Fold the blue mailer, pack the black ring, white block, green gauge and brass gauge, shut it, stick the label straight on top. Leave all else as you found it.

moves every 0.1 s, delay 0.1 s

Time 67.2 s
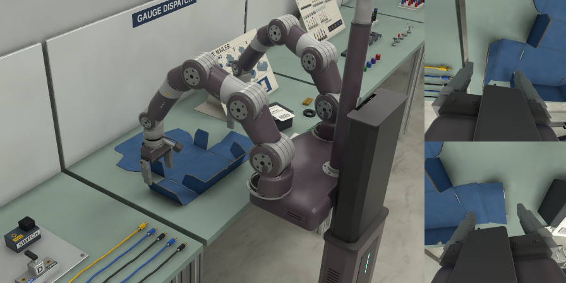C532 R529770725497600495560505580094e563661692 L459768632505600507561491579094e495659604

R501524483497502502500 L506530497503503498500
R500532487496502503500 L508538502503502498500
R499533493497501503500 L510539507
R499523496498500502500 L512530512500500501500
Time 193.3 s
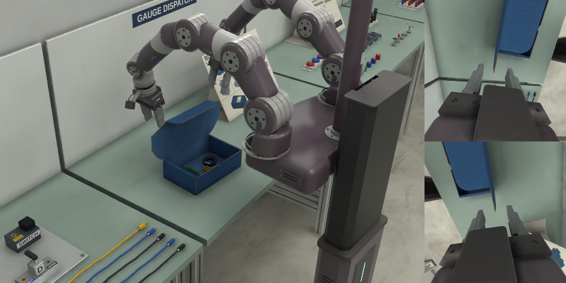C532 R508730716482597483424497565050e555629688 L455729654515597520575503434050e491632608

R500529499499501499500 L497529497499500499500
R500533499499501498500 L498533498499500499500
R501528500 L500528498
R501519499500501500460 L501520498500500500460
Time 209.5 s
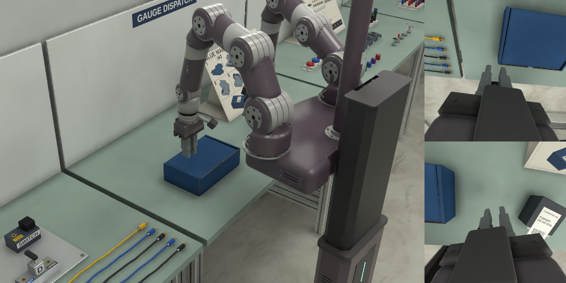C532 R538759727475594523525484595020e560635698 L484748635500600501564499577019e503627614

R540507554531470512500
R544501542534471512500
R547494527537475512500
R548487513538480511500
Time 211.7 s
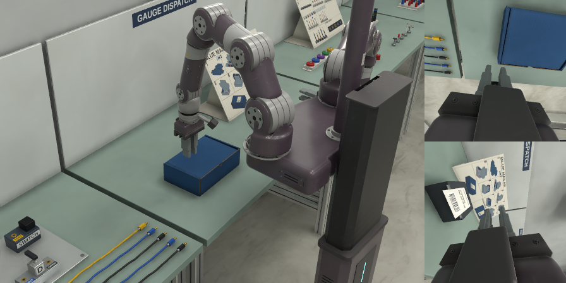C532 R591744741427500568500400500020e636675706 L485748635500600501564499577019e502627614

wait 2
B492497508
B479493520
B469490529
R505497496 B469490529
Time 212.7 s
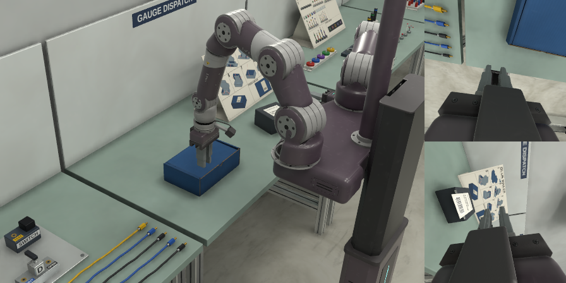C532 R593743735421500561500400500020e639675705 L496747621500600501557499582019e514627601

hold
hold
hold
hold
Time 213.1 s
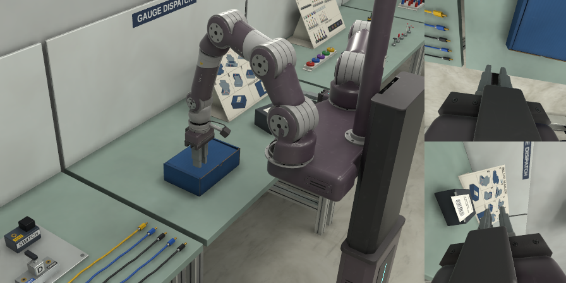C532 R590744736421500561500400500020e639675705 L494748622501600501557499582019e514627601

hold
hold
hold
R501509499
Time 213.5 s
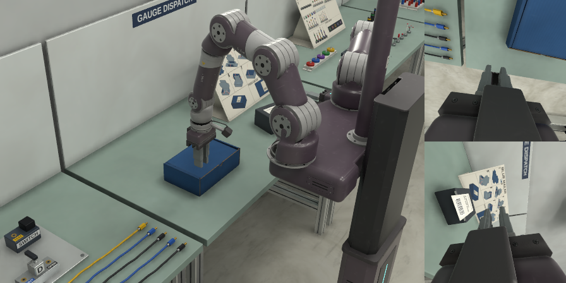C532 R591744736421500561500400500020e639675705 L494748621500600501557499582019e514627601

R501521499
R501530500
R500537500
R499539500
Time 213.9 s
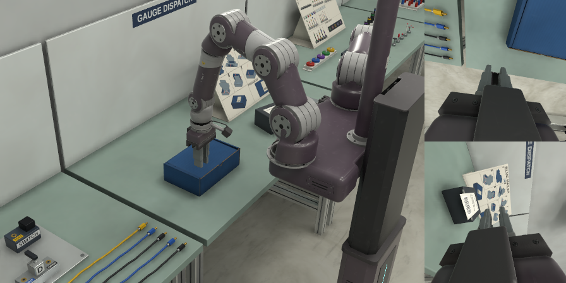C532 R591754736421500561500400500020e638688703 L495748621500600501557499582019e514627601

R498538501
R490531508
R482522514
R480511515
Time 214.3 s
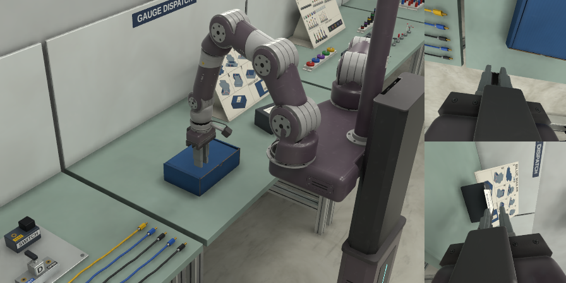C532 R588770739420499560501400500020e632703702 L495748621500600501557499582019e514627601

R483503513
R489499508
R494498505
R497498502
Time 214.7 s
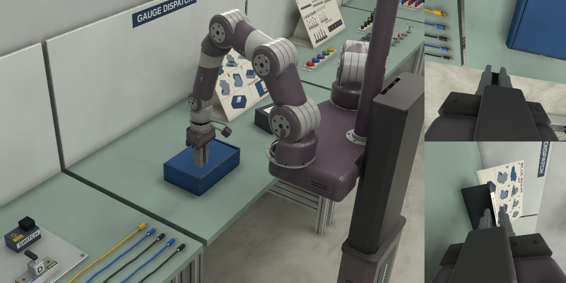C532 R581772744421500561500400500020e627703703 L494748621500600501557499582019e514627601

hold
hold
R500499499500500500480
hold
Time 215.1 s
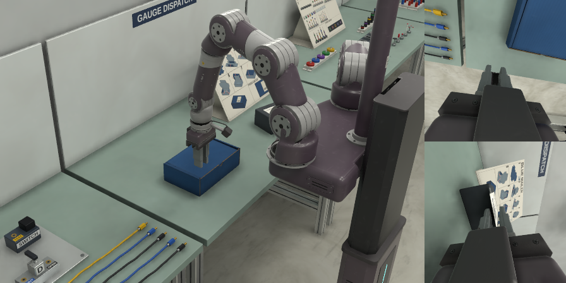C532 R580772745421500561500400500011e626703703 L494748621500600501557499582019e514627601

hold
hold
hold
hold
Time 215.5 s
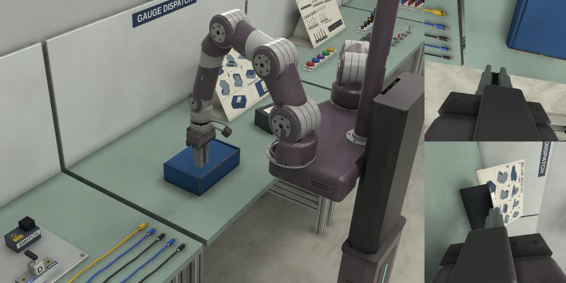C532 R580772745421500561500400500000e626703703 L494748621500600501557499582019e514627601

R500483498 L497499513501500499480
R498468496 L493500529503501498500
R486466484500498500500 L490500542504501498500
R471470471499496499500 L488500550504501497500
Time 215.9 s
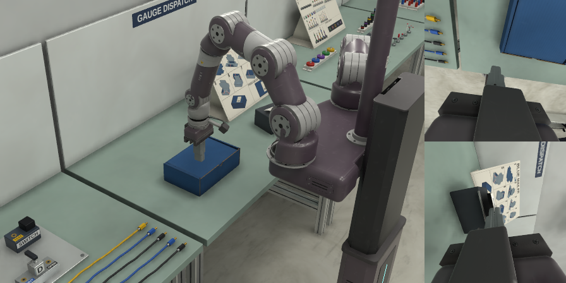C532 R578762742420501561499400501000e624693706 L492748633503600504558496582000e513631606

R462481463499495499500 L488500554505501496500
R457492458500494499500 L488500553506501497500
R456498455499494499500 L490500543505501498500
R457499454499495500500 L493499530504501498500
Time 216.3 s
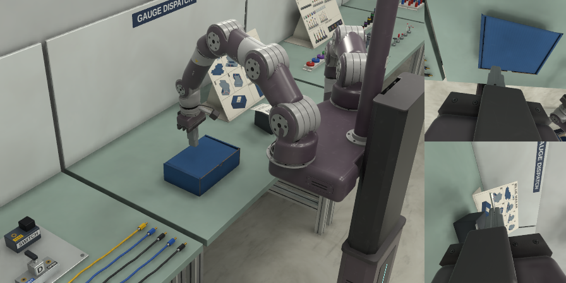C532 R560757725416505555496400503000e608687706 L486748655508599509559488580000e512640614

R458500454499495500500e445506490 L497498515
R457499455500495499500e440506485
R457499456500495499500 L500499499
R457500455499495500500
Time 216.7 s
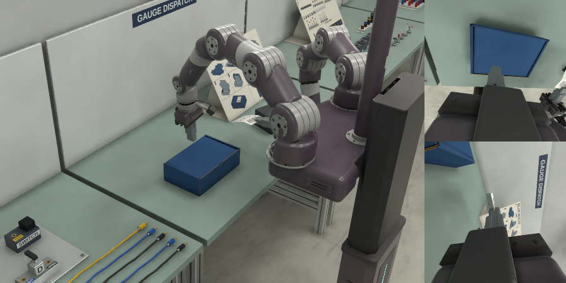C532 R541757706413507549494400504000e582689698 L485748659509599511559486580000e511642615

R458500456499495500500
R458500456500495499500e447496444 Le500502500
R458499456499495500500e459492434 Le500503500
R458498456499495500500e467491435 Le500503500
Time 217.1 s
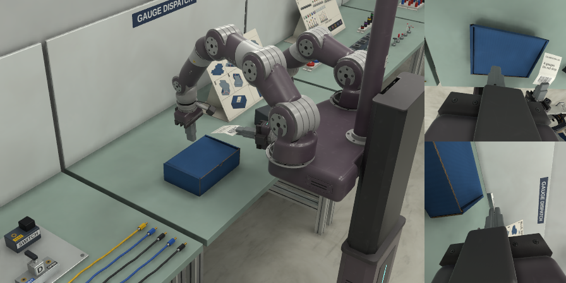C532 R525758690410508543493400504000e563689682 L485748660509599511559486580000e512642615

R458499455499495499500
R459500457499495499500
R467500466499496500500
R477499476500497500500
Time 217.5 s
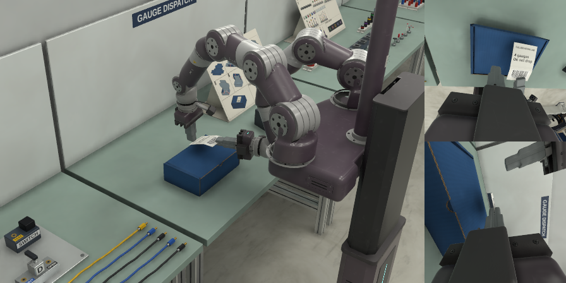C532 R506758671407508536493400505000e549686655 L485748659509599511559486580000e512642615

R489499487
hold
R501499499
hold
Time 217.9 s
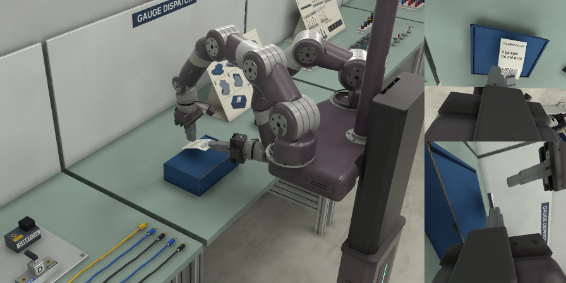C532 R502758666406508534493400505000e547685647 L485748659509599511559486580000e512642615

R501500500 L501500501
R504506500 L501506508501500501500
R506512499 L503512517502500503500
R505513499 L504519526503500504500
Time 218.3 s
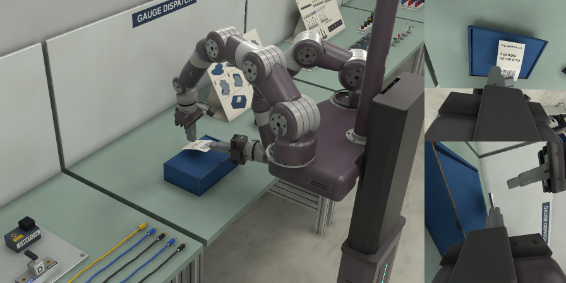C532 R503760666406508534493400505000e547686648 L485750662507599512559486579000e512644616

R503513499 L505524530504500505500
R502512499 L505530527504500505500
R502510498 L503532521504500505500
R503508497 L502528511504500504500
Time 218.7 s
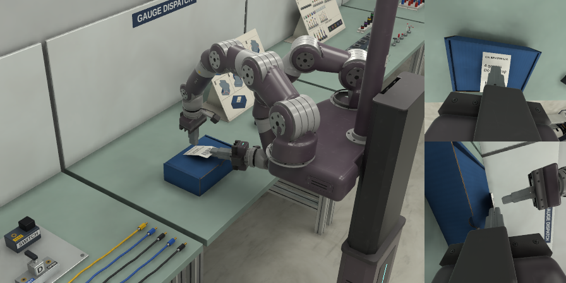C532 R504766666406508534493400505000e549694647 L487764675500599517560487579000e515659623

R503506497 L501522503503500503500
R502503498 L501516500
L501511499
L501506499
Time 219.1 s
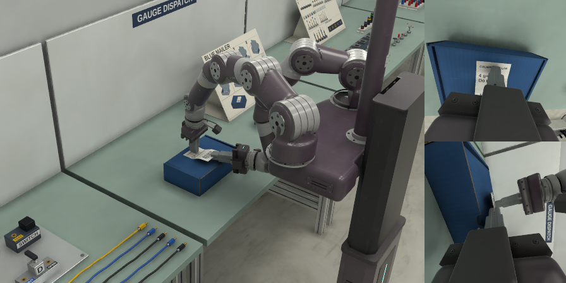C532 R504768665406508534493400505000e549696647 L487771676497598519561486578000e515665624

hold
hold
R501498499500500500510
R501497500500500500509
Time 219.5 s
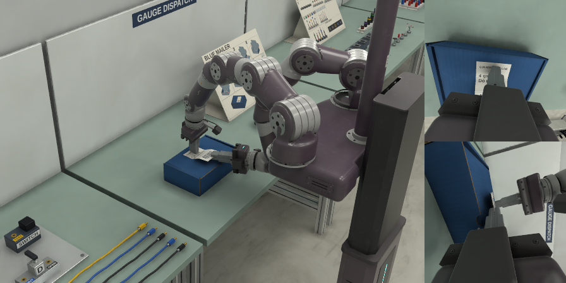C532 R504768665406509534493400505000e549695647 L487771676498598519561486578000e515666624

hold
R503498499
R512498493
R524496489
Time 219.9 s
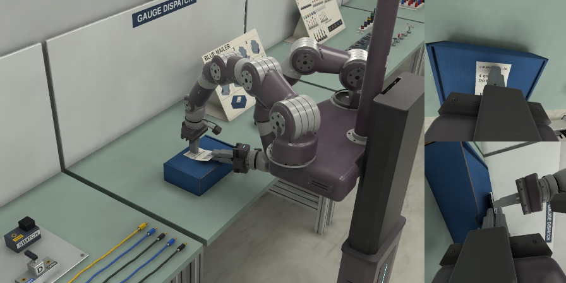C532 R507767664406509534493400505008e549695646 L487771676498598519561486578000e515666624

R540488493
R549481499
R544482502
R532488504500499501520
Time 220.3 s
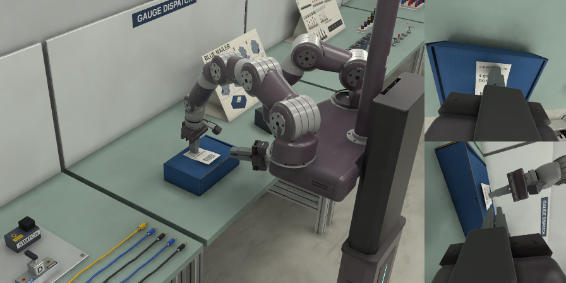C532 R523762662406510534492400505008e552693646 L487771676497598519561486578000e515666624

R519493511499494499500
R509496518499487498500
R506496521499483498500
R508493525500478500500
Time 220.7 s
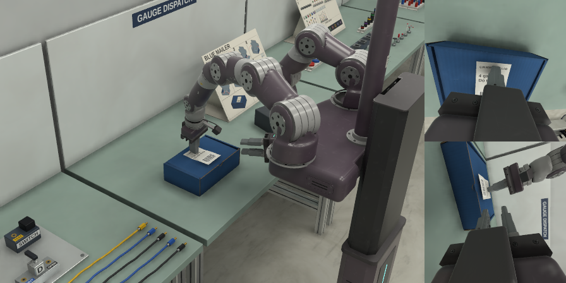C532 R531759669403513520488401506028e568689675 L487771676498598519561486578000e515666624

R511491528501475502500
R512493525501478503500
R509495519501483502500
R504497511501490501500
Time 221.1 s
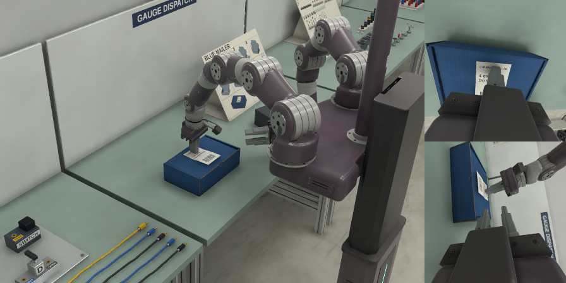C532 R535756680401509490491400502028e589684696 L487771676497598519561486578000e515666624

hold
hold
hold
hold
Re506500485
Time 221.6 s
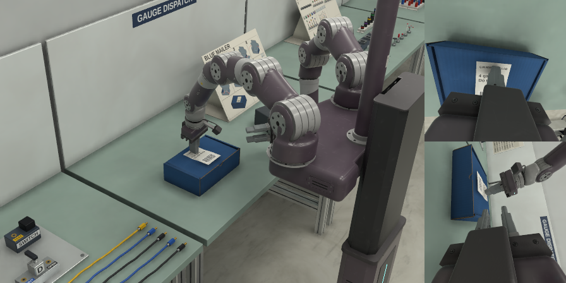C532 R535756681401509486491400501028e590683697 L487771676497598519561486578000e515666624

hold
hold
L505499496498499500500
L510494492495499499500
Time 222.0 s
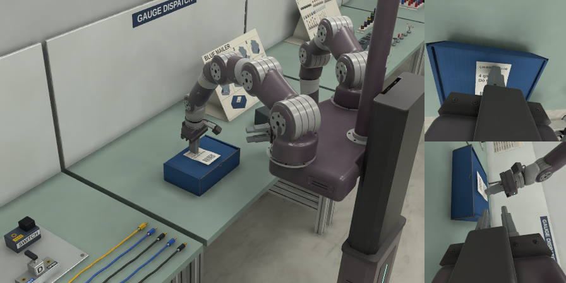C532 R535756681401509486491400501028e590683696 L487771676497598519560487579000e515665625

R501499499 L517495486494500499500
L521498483494500499500
L515505487
L505510495
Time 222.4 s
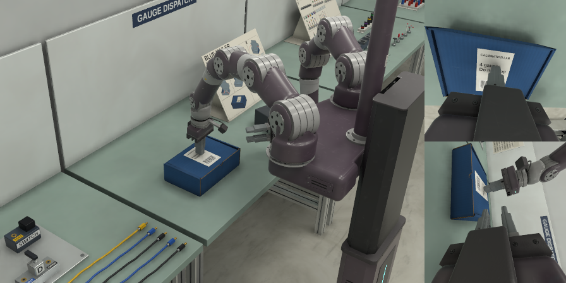C532 R535756681401509486491400501028e590683696 L493770672498599511560492580000e518661625

L500508498
L500504499499500500500
L503498496497500500500
L508492492495500499500
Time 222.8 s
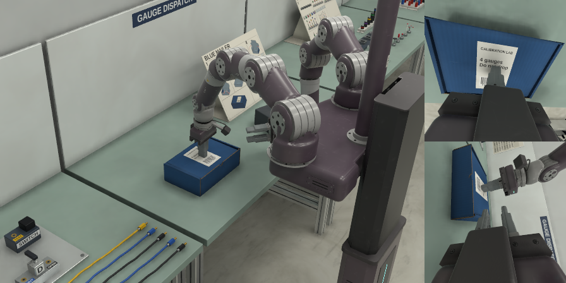C532 R535756681401509486491400501028e590683696 L495772670499600509560494580000e519662626

L517492487495499499500
L522497483495500500500
L515506487496500500500
L505511495
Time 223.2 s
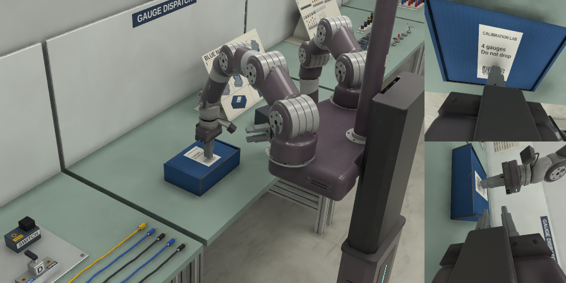C532 R535756681401509486491400501028e590683696 L501770666499600502559499580000e522658627

L500508499
hold
hold
R500500499500500500528 L499497499
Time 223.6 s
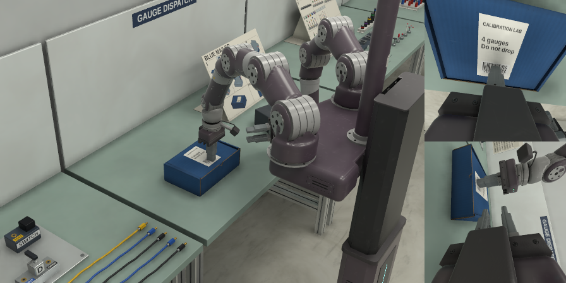C532 R535756681401509486491400501028e590683696 L502772665499600500559500581000e522660627

L499489499
R500499499 L500478499
L498472497500500500540
R501498498 L484469495500500500540
